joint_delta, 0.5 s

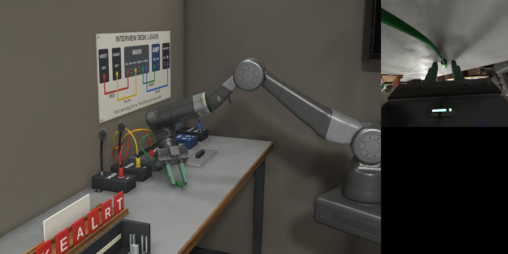R joints -33 69 40 35 99 51, 523 395 817, -66 25 -71, -35 -94 0, 34. Torso joints 394. Base. Camera -569 1371 1342, 71 -67 -22, -68 -73 0

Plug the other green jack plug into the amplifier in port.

R501484500501512507466 B500500500
